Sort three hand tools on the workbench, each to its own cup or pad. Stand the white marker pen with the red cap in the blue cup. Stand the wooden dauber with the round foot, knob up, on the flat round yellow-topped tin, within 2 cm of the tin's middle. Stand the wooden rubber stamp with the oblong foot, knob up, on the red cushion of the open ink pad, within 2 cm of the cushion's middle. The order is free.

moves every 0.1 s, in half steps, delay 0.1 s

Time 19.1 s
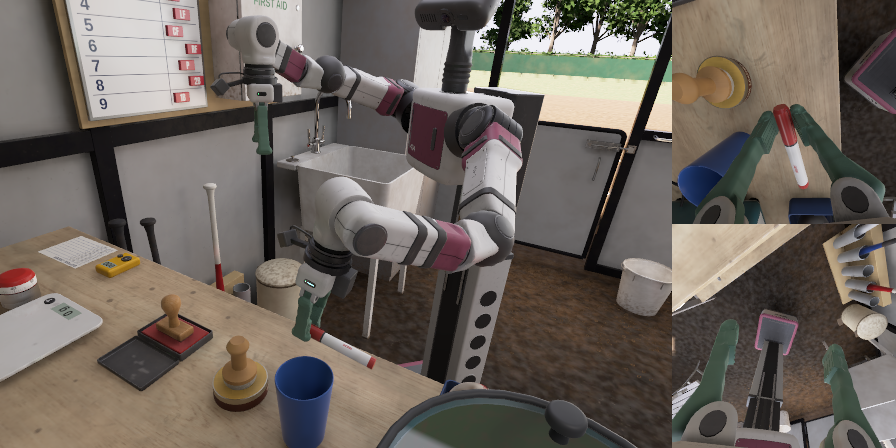C523 R462548461500600500474500597100e496512507 L492598374475597504541507591016e561561386

L495434478504484532500
L495434477504484532500
L496438474505484534500
L495440472505484534500
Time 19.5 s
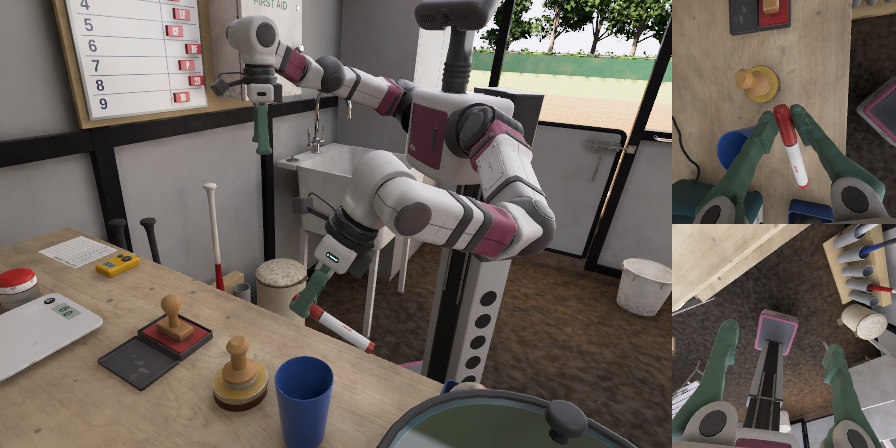C523 R462548461500600500474500597100e496512507 L491583369452588502526512596016e573553381

L495444470504484532500
L494448468502484533500
L495452466502484533500
L495458466504486532500
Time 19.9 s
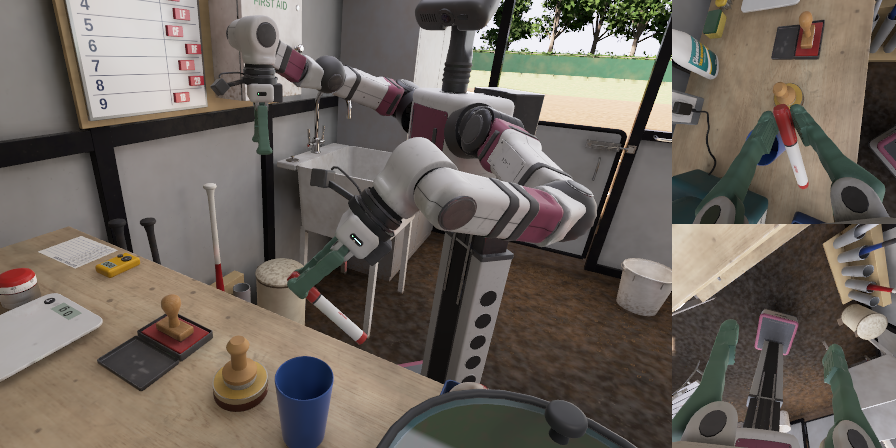C523 R462548461500600500474500597100e496512507 L490570362431572498511513598016e583546379

L495464466504484532500
L495468466503484535500
L497472465503484535500
L497476465504484532500
